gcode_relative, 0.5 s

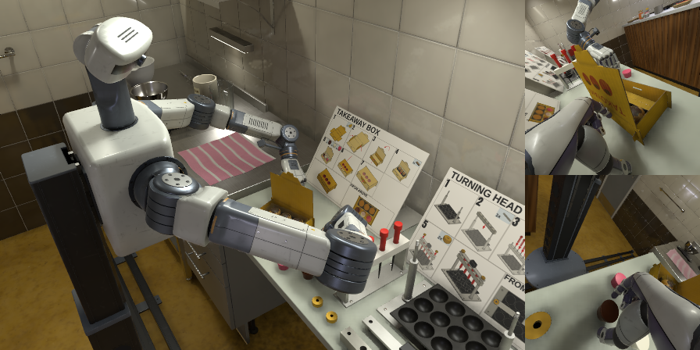R 420 -185 27, 0 0 -100, -51 86 0, 35, tips 15 13 125, 15 82 126, 6 44 74, -10 40 66, -21 39 59. L 541 113 41, -33 -11 -94, 15 97 -16, 54, tips 15 0 124, 15 -95 126, 6 -43 74, -10 -40 66, -22 -39 59. Base. Camera -112 -909 953, 41 73 -55, 85 -52 -6

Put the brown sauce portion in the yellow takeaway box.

T1 G91 G1 X0.0 Y0.0 Z0.0 A0.0 B0.0 C0.0 S18.6
T1 M100 (thumb) -0.1 13.0 -0.6
T1 M100 (index) 1.0 -15.4 -0.8
T1 M100 (middle) 0.0 0.0 -1.1
